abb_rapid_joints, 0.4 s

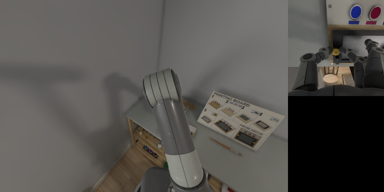R joints -39 36 -40 118 24 44 87, 524 36 46, 0 -3 -100, -54 -84 2, 17, tips 0 -21 174, 30 95 176, 0 19 177, -30 107 171. Torso joints 732. Base. Camera 23 166 807, 73 9 -68, 12 -99 0
MoveAbsJ [-39.3,36.4,-40.2,118.4,24.0,44.4,86.6], vmax, fine, tool0;
g_MoveTo 16.7;
Set_thumb [0.0,-21.1,174.1];
Set_index [30.3,95.2,176.3];
Set_middle [0.0,18.9,176.8];
Set_ring [-30.3,106.8,170.7];
Set_torso [732.1];
Set_base [0.0,0.0,0.0];

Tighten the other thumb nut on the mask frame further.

MoveAbsJ [-38.5,35.6,-38.6,118.9,22.8,43.4,82.4], vmax, fine, tool0;
g_MoveTo 19.7;
Set_thumb [0.0,-23.1,174.1];
Set_index [30.3,96.1,176.3];
Set_middle [0.0,19.5,176.5];
Set_ring [-30.3,106.5,171.4];
Set_base [-0.1,0.0,0.0];
